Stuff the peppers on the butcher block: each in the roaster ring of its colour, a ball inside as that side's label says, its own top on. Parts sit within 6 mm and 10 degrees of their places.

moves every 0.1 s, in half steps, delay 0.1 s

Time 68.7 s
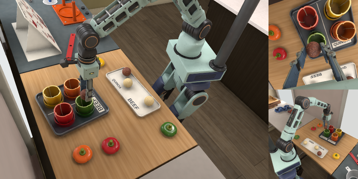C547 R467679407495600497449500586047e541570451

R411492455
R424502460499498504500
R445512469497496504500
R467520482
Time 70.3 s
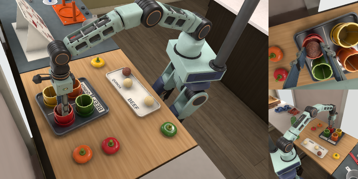C547 R447692397494600496447500585049e523598443

hold
hold
hold
hold
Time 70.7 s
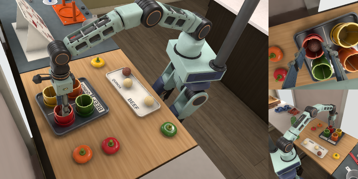C547 R447692397494600496447500585056e523598443

hold
R507486505
R517474515500500500512
R539474534498502502500
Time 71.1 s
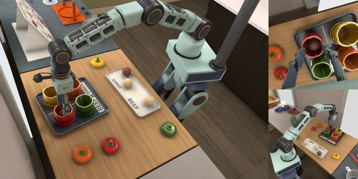C547 R448690398494600496447500585056e524596444

R560482552
R572486562
R577492567500502500500
R579496569500502500500
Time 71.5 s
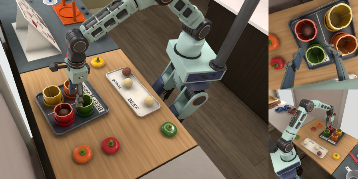C547 R461686409492600494448501586068e533578450

R580498572500502500500
R579500569502502500500
R579504567502502500500
R579504567
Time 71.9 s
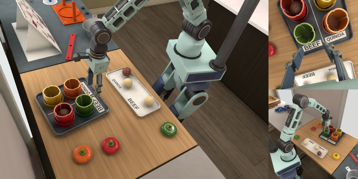C547 R478685425490599494450500586068e545563459

R579504569500502500500
R579506569
R579506567
R577508567500502500500
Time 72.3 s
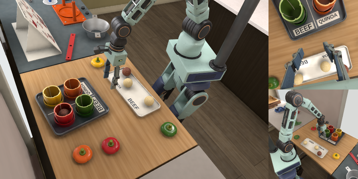C547 R495687440489599493450500587068e556554468

R576512565
R572516562
R563518554500500500500
R547518541
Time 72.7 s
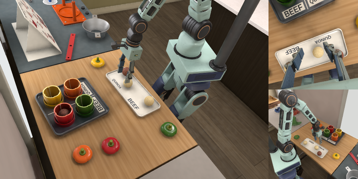C547 R511689454488599493451500587068e566548476

R530518526
R514514513
hold
R498500500500502500500
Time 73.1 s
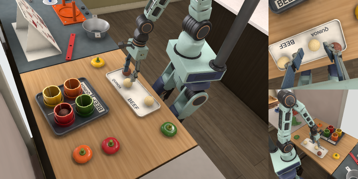C547 R517693459488599493451500587068e567548479

hold
R500504500
R500526502
R498550502
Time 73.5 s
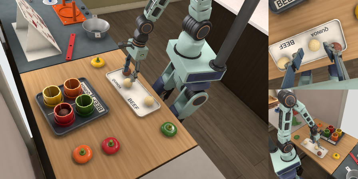C547 R517693459488599493452500588068e567548479

R498558500
R500554500502500500477
R502534500
R500514500
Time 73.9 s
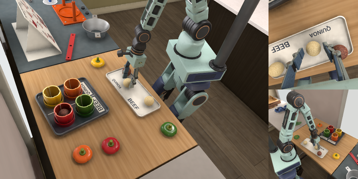C547 R517705459488599494452500588062e555553474

R500504500
hold
hold
R498484500
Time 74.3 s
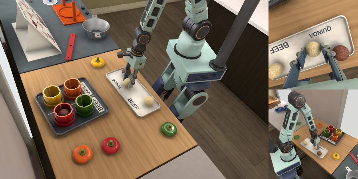C547 R517706459488599494452500588047e553554474

R492464497
R472452487
R447448476
R428454471
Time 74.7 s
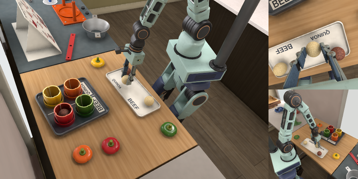C547 R512698457488599494452500588047e559551475

R417460466e489508480
R413468464
R412472461
R411474463500502502500
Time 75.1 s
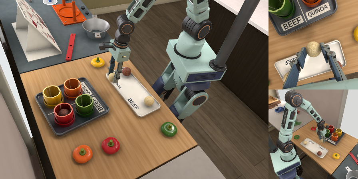C547 R494690449488599494452500588047e557552471

R413476464
R410478459
R408480461
R411482463
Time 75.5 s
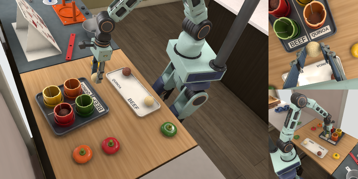C547 R474685441488599494453500588047e548558466

R410482461
R408484461
R408486461
R408488461
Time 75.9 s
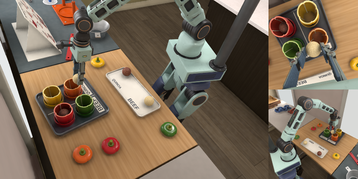C547 R455681432488599494453500588047e537568461

R408488461
R413494464
R423498467
R442506475
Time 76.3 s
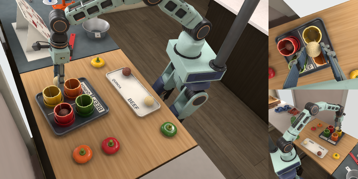C547 R436679424489599494453500588047e524583457

R461510483
R481506492498502502500
hold
R500498500500500502500
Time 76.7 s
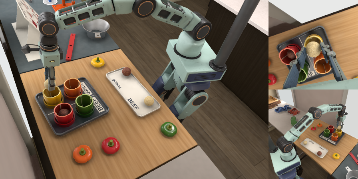C547 R429681421488599494454500589047e518595456

hold
R500502498
R498518500
R500536500
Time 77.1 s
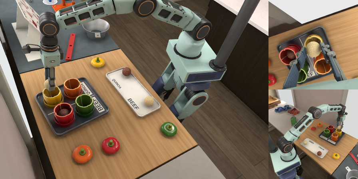C547 R429681421487599494453500588047e518594456

R500542500
R500536500
R500526500
R500516500500500500509
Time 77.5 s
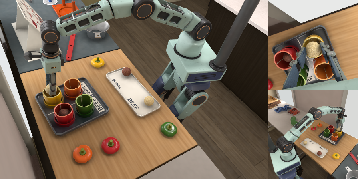C547 R429690421488599494453500588047e517597455

hold
hold
R500500500
hold
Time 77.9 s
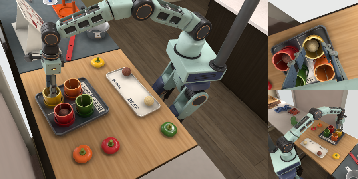C547 R429691421488599494453500588056e517598455

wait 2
R500500500500500500538
R500502500
R500514500
R498526498
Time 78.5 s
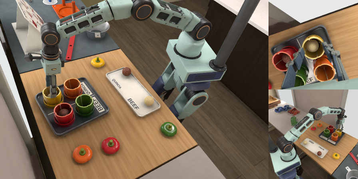C547 R428692421488599494453500588069e516598455

R498532498
R498530500
R500520500
R500512500
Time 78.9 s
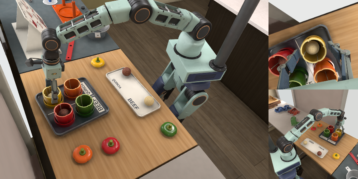C547 R428698421488599494453500588094e515602454

hold
hold
R500500500500500500477
hold
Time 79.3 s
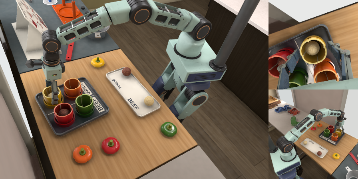C547 R428699421488599494453500588094e515602454

hold
hold
hold
hold
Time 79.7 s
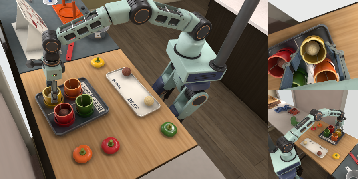C547 R428699421488599494453500588075e515602454

R500498500
R502494502
R503490505500500500496
hold
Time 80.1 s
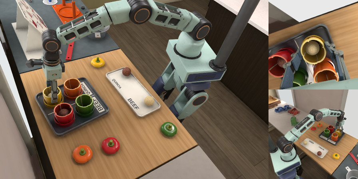C547 R428698421488599494453500588074e515602454

R500500502
R500504500
R500506500500500500517
hold
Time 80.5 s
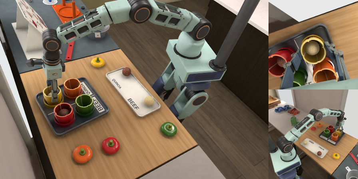C547 R429699422488599494453500588073e515601455

hold
hold
hold
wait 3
R500482500
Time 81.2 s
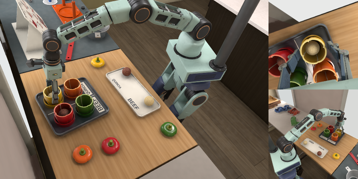C547 R429699421488599494453500588090e515601455

R504460503
R523448517
R547450531500502498478
R571460548503504496500
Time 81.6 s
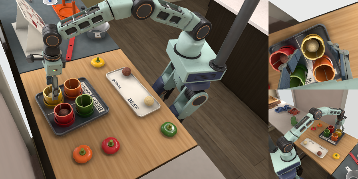C547 R430692423488599494453500588090e518595456

R583476556503504494500e556414516
R590486561501504494500
R588490563501506494500
R590492563503506494500
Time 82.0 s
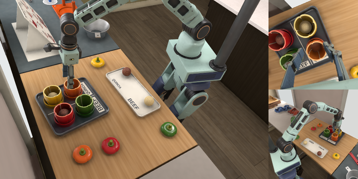C547 R448686434490599495456500590068e529576460

R590494563503504494500
R590498561503504494500
R592500564503504494500
R588502561503504494500
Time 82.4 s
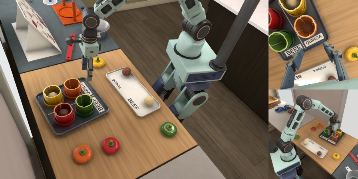C547 R467684448492600496459500591068e542562467

R588504563503504494500
R586504561503504494500
R590506561501504494500
R590510561501504492500
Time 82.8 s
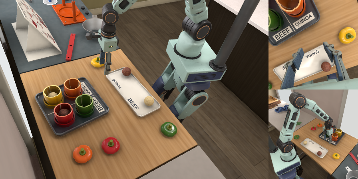C547 R487685462495600498462500593068e553554474

R586512561503506494500
R579516555503504494500
R571520548503504494500
R551524534
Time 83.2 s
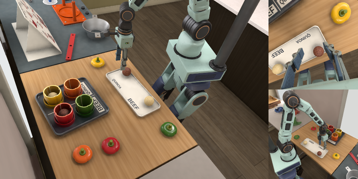C547 R506688475498600499465500594068e562549480

R531524520
R514516511
R504506503500500498500
hold
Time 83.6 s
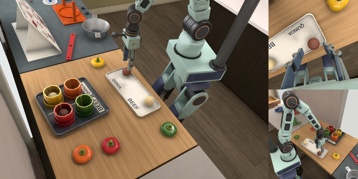C547 R514692480499600500466500594068e562549482

hold
R500526500
R500552500
R500562500
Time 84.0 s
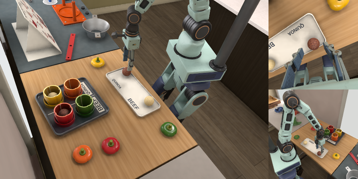C547 R514694480500600500466500594068e560550481

R500554500500500500478
R500534500
R500514500
R500504500
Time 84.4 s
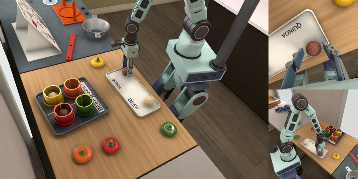C547 R514706480500600500466500594062e548555479

hold
R500500500500500500495
hold
hold
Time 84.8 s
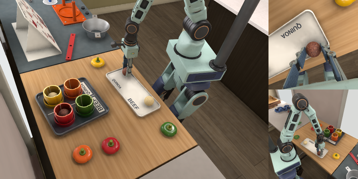C547 R514706480500600500466500594048e548555479

hold
R498482498
R492464488500498500500
R476454463500496500500
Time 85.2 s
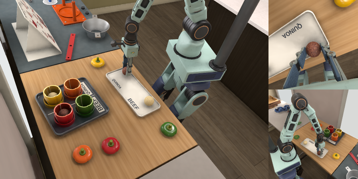C547 R513704480500600500466500594048e550555479

R458454439500494500500
R445458423500494500500
R442462418500494500500
R440466416500494500500e493512460
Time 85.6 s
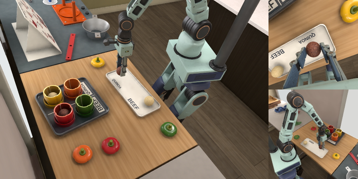C547 R504694466500600500462500593048e555553475

R441468414500492500500
R439468412500492502500
R437470411498494502500
R437472411498494502500
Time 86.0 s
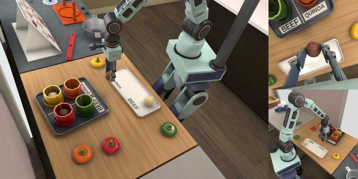C547 R491687447500600501457499590048e552556466

R437474411498492502500
R439478412500492500500
R441480414500494500500
R440484416498494502500
